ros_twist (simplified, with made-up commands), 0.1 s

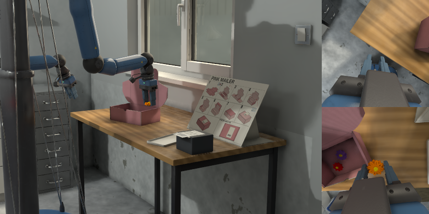R 476 -304 883, 8 -3 -100, -26 -97 1, 48. L 381 160 886, 43 1 -90, 0 -100 -1, 24. Base. Camera -1459 -1776 1312, 80 58 -18, 59 -81 0

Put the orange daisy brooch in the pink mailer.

right_twist: {linear: {x: 0.057, y: 0.220, z: 0.001}, angular: {x: 0.05, y: 0.02, z: 0.44}}
right_gripper: {position: 0.039}
left_twist: {linear: {x: 0.000, y: 0.000, z: 0.000}, angular: {x: 0.00, y: 0.00, z: 0.00}}
left_gripper: {position: 0.024}
cmd_vel: {linear: {x: 0.000, y: 0.000}, angular: {z: 0.00}}
